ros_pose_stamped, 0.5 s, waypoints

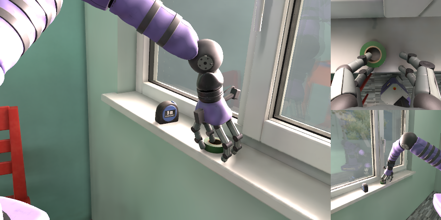R 501 -380 22, 21 -22 -95, -71 -71 0, 61, tips 18 -39 147, 18 38 147, -18 39 147, -18 -39 147. Camera -233 -329 379, 93 11 -34, 14 -99 5
pose: {position: {x: 0.5015, y: -0.3797, z: 0.0221}, orientation: {x: 0.914, y: -0.377, z: 0.140, w: 0.060}}
gripper: {position: 0.0609}
thumb: {thumb_x: 0.0184, thumb_y: -0.0386, thumb_z: 0.1467}
index: {index_x: 0.0184, index_y: 0.0383, index_z: 0.1469}
middle: {middle_x: -0.0184, middle_y: 0.0390, middle_z: 0.1468}
ring: {ring_x: -0.0184, ring_y: -0.0390, ring_z: 0.1472}

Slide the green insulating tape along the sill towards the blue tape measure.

pose: {position: {x: 0.5481, y: -0.3373, z: 0.0221}, orientation: {x: 0.917, y: -0.366, z: 0.145, w: 0.058}}
gripper: {position: 0.0613}
index: {index_x: 0.0184, index_y: 0.0387, index_z: 0.1470}
middle: {middle_x: -0.0184, middle_y: 0.0393, middle_z: 0.1468}
ring: {ring_x: -0.0184, ring_y: -0.0391, ring_z: 0.1466}
